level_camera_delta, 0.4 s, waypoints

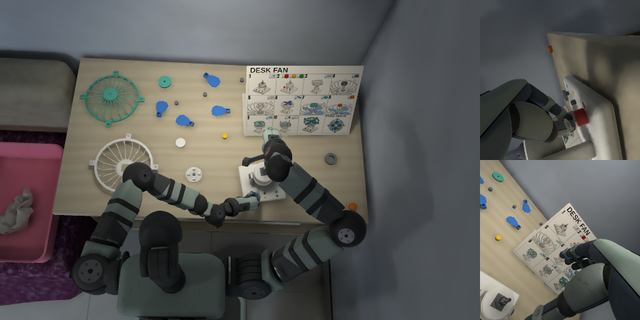R 146 1245 529, 0 100 0, 1 0 100, 81, tips 13 -10 103, 18 89 104, 3 90 105, -11 90 102. L 128 1529 468, 25 60 76, -97 11 22, 0, tips 12 -34 105, 14 -43 105, 6 -37 58, -9 -35 51. Base. Camera 1580, 5 93 37, 100 -5 0

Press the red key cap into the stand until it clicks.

R500500500 L500508500t501494497i501507498m500500500r500500500 B500500500
